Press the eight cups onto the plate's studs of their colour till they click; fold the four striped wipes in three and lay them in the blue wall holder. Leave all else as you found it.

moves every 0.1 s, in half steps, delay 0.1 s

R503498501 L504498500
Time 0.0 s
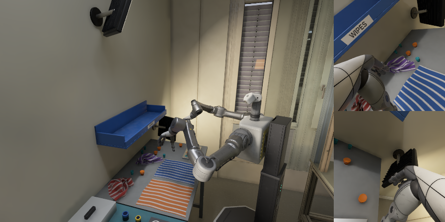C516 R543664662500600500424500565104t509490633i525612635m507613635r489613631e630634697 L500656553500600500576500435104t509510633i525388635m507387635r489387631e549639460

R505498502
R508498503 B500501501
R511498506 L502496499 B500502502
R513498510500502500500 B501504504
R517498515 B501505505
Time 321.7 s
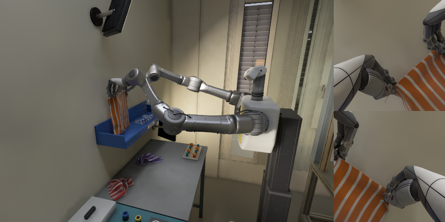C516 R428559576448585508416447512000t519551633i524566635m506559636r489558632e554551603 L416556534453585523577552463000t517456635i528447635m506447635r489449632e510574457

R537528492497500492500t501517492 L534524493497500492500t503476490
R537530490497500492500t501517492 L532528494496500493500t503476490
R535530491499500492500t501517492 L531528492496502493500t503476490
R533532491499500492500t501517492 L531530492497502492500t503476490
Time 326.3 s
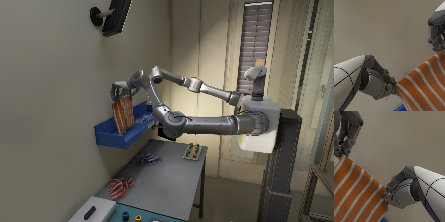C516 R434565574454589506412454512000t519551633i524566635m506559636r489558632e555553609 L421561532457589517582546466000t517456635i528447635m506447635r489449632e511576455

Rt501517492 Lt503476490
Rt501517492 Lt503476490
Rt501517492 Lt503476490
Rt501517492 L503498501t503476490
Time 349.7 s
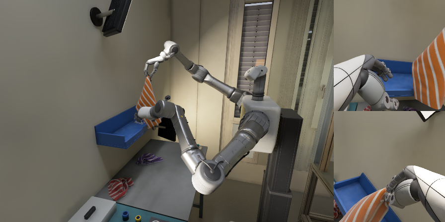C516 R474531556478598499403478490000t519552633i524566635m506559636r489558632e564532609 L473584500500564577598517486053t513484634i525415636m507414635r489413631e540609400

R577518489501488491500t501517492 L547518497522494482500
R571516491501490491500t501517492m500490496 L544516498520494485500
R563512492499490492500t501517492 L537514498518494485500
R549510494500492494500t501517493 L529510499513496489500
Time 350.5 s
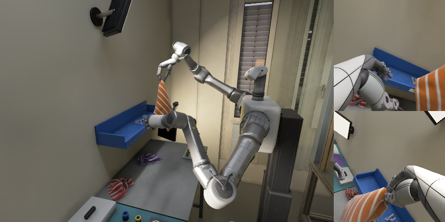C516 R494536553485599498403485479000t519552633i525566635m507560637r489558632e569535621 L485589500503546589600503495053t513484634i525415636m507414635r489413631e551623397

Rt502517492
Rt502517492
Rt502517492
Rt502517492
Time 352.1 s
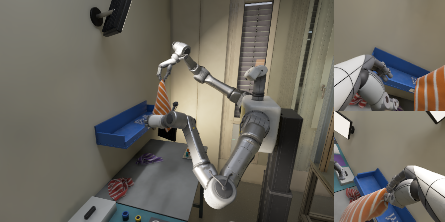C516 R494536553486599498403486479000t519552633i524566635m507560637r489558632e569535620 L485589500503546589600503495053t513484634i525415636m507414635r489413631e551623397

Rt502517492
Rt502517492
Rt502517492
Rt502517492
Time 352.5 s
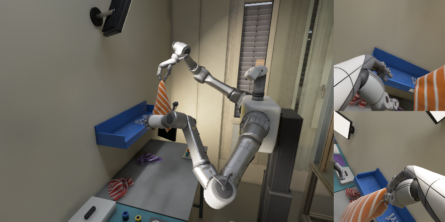C516 R494536553486599498403486479000t519552633i524566635m507559637r489558632e569535620 L485589500503546589600503495053t513484634i525415636m507414635r489413631e551623397

Rt502517492
Rt502517492
Rt502517492
Rt502517492
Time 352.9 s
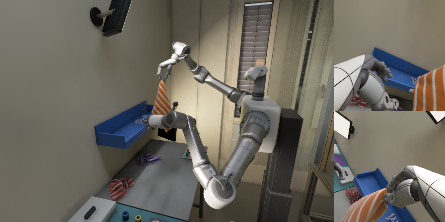C516 R494536553486599498403486479000t519552633i524566635m507559637r489558632e569535620 L485589500503546589600503495053t513484634i525415636m507414635r489413631e551623397

Rt502517492
Rt502517492
Rt502517492
Rt502517492
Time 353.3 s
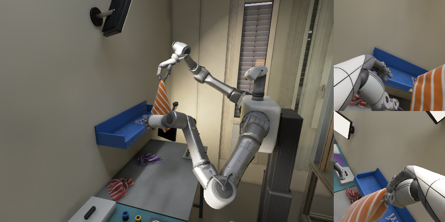C516 R494536553486599498403486479000t519552633i524566635m507559637r489558632e569535620 L485589500503546589600503495053t513484634i525415636m507414635r489413631e551623397

Rt502517492
Rt502517492
Rt502517492
Rt502517492
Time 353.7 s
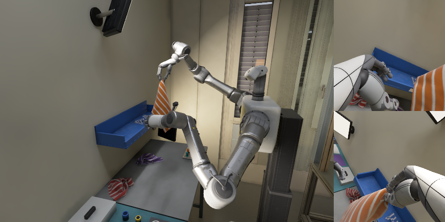C516 R494536553486599498403486479000t519552633i524566635m507559637r489558632e569535620 L485589500503546589600503495053t513484634i525415636m507414635r489413631e551623397

Rt502517492
Rt502517492
Rt502517492
Rt502517492
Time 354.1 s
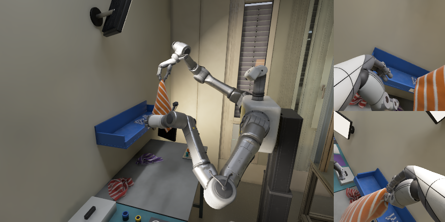C516 R494536553486599498403486479000t519552633i524566635m507559637r489558632e569535620 L485589500503546589600503495053t513484634i525415636m507414635r489413631e551623397

Rt502517492
Rt502517492
Rt502517492
R505498503499504498500t502517492
R505500503497512499500t502517492
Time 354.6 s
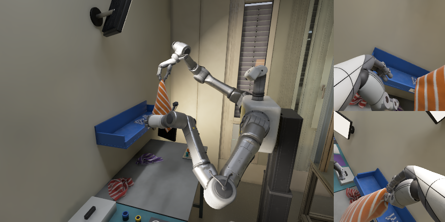C516 R494536553486599498403486479000t519552633i524566635m507559637r489558632e569535620 L485589500503546589600503495053t513484634i525415636m507414635r489413631e551623397

R505502503497522497500t502517492
R505502503496530495500t502517492
R506502504496534493500t502517492
R506504504496534493500t502517492
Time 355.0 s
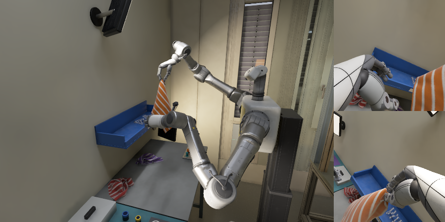C516 R495537553489599497401488493000t519552633i524566635m507559637r489558632e569533619 L485589500503546589600503495053t513484634i525415636m507414635r489413631e551623397

R506504504497534492500t502517492
R506504504497534492500t502517492
R508502504496534495500t501517492
R508504504496534495500t501517492
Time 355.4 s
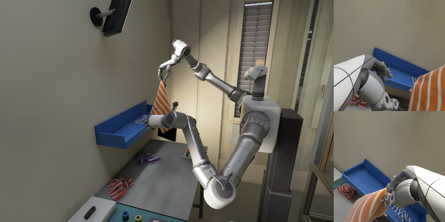C516 R495538554493600496402494518000t519552633i524566635m507559637r489558632e569529615 L485589500503546589600503495053t513484634i525415636m507414635r489413631e551623397

R506504504497534492500t501517493
R506504504497536492500t501517493e498480469
R506504504496536493500t501517493e504474469
R508504504496534493500t501517492r500499500e506470468
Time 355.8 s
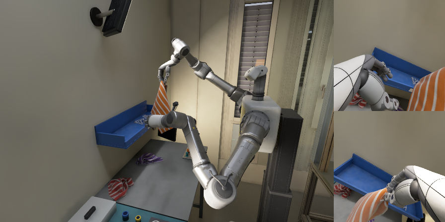C516 R496540554497600495409500542000t519553633i524566635m507559637r489558632e569526610 L485589500503546589600503495053t513484634i525415636m507414635r489413631e551623397

R508504504496534493500t501517492e506472466
R506502504497534492500t501517492i499490497e505474465
R506504504496534493500t501517492e503478463
R506504504496534493500t501517493e503480463
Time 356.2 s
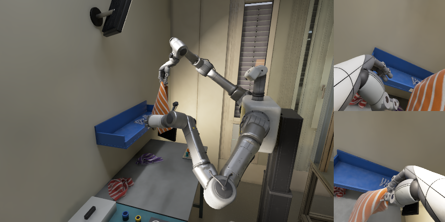C516 R496541555501600492423506563000t519553633i525567635m507559637r489557632e571519604 L485589500503546589600503495053t513484634i525415636m507414635r489413631e551623397

R506504504496534493500t501517493
R506502506497534492500t501517492e500484462
R508504506497534492500t501517492m499490495e501484460
R508504504496536495500t501517492e499488460
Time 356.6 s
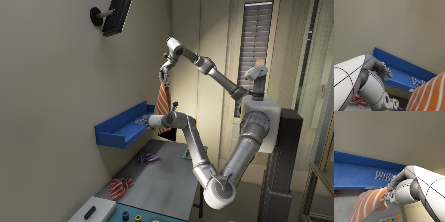C516 R497542555504599488441512580000t519554633i525567635m507559637r489557632e571516597 L485589500503546589600503495053t513484634i525415636m507414635r489413631e551623397

R508504504496536495500t501517492e496494461
R506504506496534495500t501516492e494494462
R506506506494534496500t501516492e496498468
R508506506493534498500t501516492e496498474
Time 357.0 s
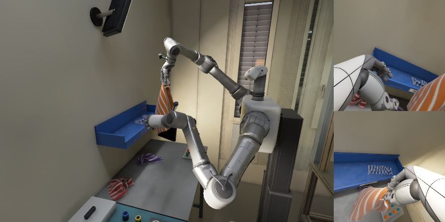C516 R498543556504599484463516592000t519554633i525567635m507558637r489557632e572513591 L485589500502546589600503495053t513484634i525415636m507414635r489413631e551623397

R510504505494534502500t501516493e498496482
R511504507493534504500t501516493e500496487
R511504507493534504500t501516493e503496489
R508504506493532504500t501516493e503496489
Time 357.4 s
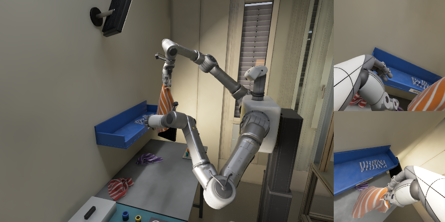C516 R498545556499598479487521597000t519554633i525567635m507558637r489557632e573511588 L485589500503546589600503495053t513484634i525415636m507414635r489413631e551623397

R508504506493532504500t501516492e501496491
R510506505491534505500t501516492e501496491
R510504505491534505500t501516492e503496491
R510504505493534504500t501516493e501496489
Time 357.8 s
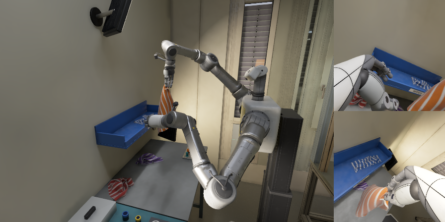C516 R499546557490596475509526596000t519554633i525567635m507558637r489557632e575509587 L485589500503546589600503495053t513484634i525415636m507414635r489413631e551623397

R510504505492534503500t501516493e497500492
R510504505492534503500t501516493
R508506506491534503500t501516493
R508506504491534505500t501516492
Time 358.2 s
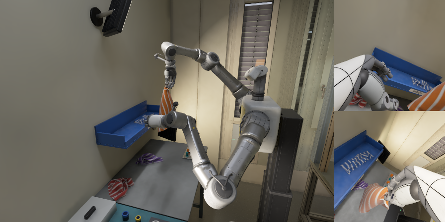C516 R500547557481595474532531589000t519554633i525567635m507558637r489557632e576508587 L485589500503546589600503495053t513484634i525415636m507414635r489413631e551623397

R508506504492534503500t501516492
R509504503492534503500t501516492
R509504503492534503500t501516493
R511506503492534503500t501516493
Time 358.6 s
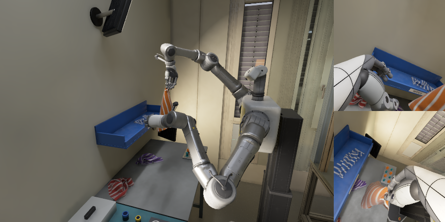C516 R500548558472592474552537577000t519554633i525567635m507558637r489557632e575509589 L485589500503546589600503495053t513484634i525415636m507414635r489413631e551623397

R510506505492534503500t501516493
R508504506491534503500t501516492
R508504504490532501500t501516492
R509506503492532501500t501516492
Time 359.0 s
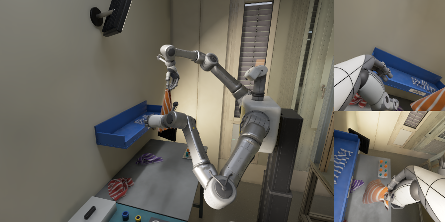C516 R501549558464590477568542560000t519554633i525568635m507558637r489557632e576509592 L485589500503546589600503495053t513484634i525415636m507414635r489413631e551623397

R509504503492532501500t501515493
R509504503492528501500t501515493e499502504
R508502504494522502500t501515493e499502503
R507502502496516501500t501515493
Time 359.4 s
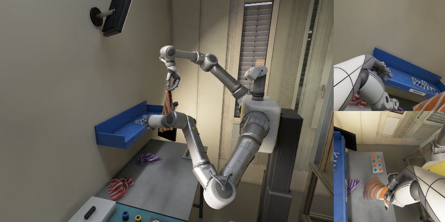C516 R501551558459589480579546541000t519554632i525568635m507558637r489557632e576510594 L485589500503546589600503495053t513484634i525415636m507414635r489413631e551623397

R504500501496510501500t501515493
Rt501515493
Rt501515493
R505498503t501515493
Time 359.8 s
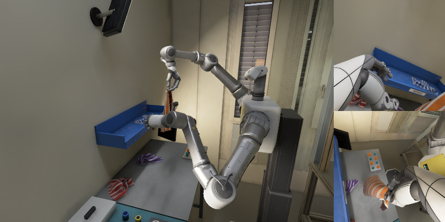C516 R502551558456588482582547533000t519554632i525568635m507558637r489557632e576510595 L485589500503546589600503495053t513484634i525415636m507414635r489413631e551623397

Rt501515493
Rt501515493
Rt501515493
R506500504t501515493
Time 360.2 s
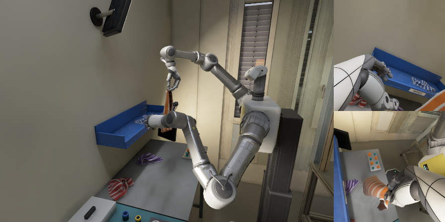C516 R502551559457588482582547533000t519554632i525568635m507558637r489557632e576510595 L485589500503546589600503495053t513484634i525415636m507414635r489413631e551623397

Rt501515493
Rt501515493
Rt501515493
Rt501515493
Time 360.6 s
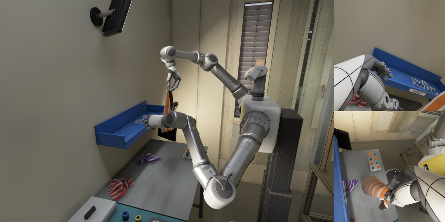C516 R502551559457588482582547533000t519554632i525568635m507558637r489557632e576510596 L485589500503546589600503495053t513484634i525415636m507414635r489413631e551623397

Rt501515493
Rt501515493
Rt501515493
Rt501515493
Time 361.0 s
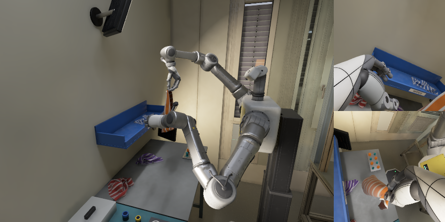C516 R502551559457588482582547533000t519554632i525568635m507558637r489557632e576510596 L485589500503546589600503495053t513484634i525415636m507414635r489413631e551623397

Rt501515493
Rt501515493
Rt501515493
Rt501515493
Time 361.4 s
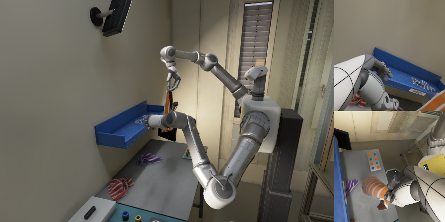C516 R502551559457588482582547533000t519554632i525568635m507558637r489557632e576510596 L485589500503546589600503495053t513484634i525415636m507414635r489413631e551623397

Rt501515493
Rt501515493
Rt501515493
Rt501515493
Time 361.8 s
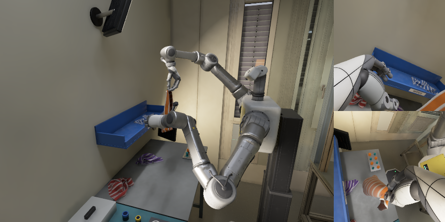C516 R502551559457588482582547533000t519554632i525568635m507558637r489557632e576510596 L485589500503546589600503495053t513484634i525415636m507414635r489413631e551623397

Rt501515493
Rt501515493
Rt501515493
Rt501515493
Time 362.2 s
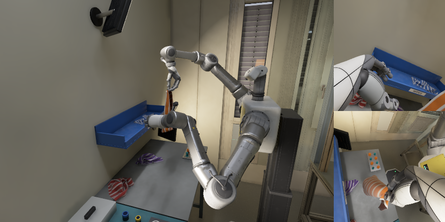C516 R502551559457588482582547533000t519554632i525568635m507558637r489557632e576510596 L485589500503546589600503495053t513484634i525415636m507414635r489413631e551623397

Rt501515493
Rt501515493
Rt501515493
Rt501515493
